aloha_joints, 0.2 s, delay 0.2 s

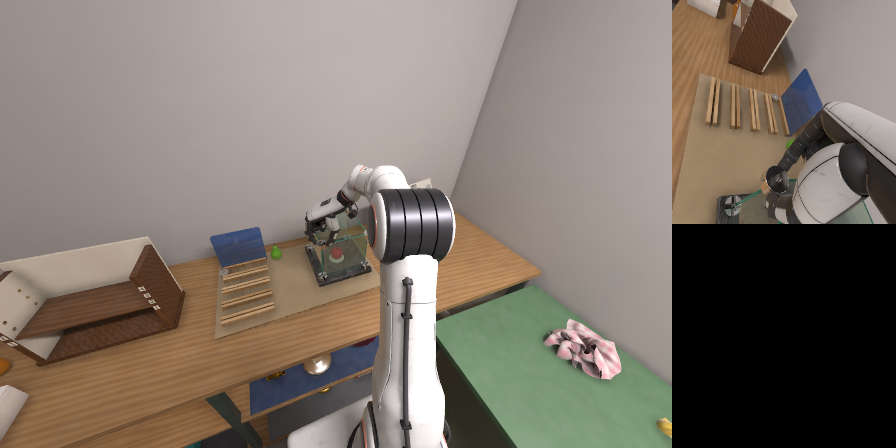R joints 19 22 90 21 77 -116, 653 -50 236, 1 3 -100, 52 85 3, 17, tips 20 38 176, 22 90 177, 9 64 89, -14 61 79, -31 59 72. Torso joints 588. Base. Camera 23 125 791, 76 -28 -59, -35 -94 0
[0.327, 0.392, 1.562, 0.360, 1.342, -2.031, 0.13, 0.020, 0.038, 0.176, 0.022, 0.090, 0.177, 0.009, 0.064, 0.089, -0.014, 0.061, 0.079, -0.031, 0.059, 0.072, 0.588, 0.000, 0.000, 0.000]

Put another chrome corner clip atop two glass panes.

[0.327, 0.404, 1.569, 0.372, 1.326, -2.042, 0.02, 0.020, 0.056, 0.173, 0.025, 0.071, 0.171, 0.009, 0.064, 0.089, -0.015, 0.061, 0.079, -0.031, 0.059, 0.072, 0.588, 0.000, 0.000, 0.000]
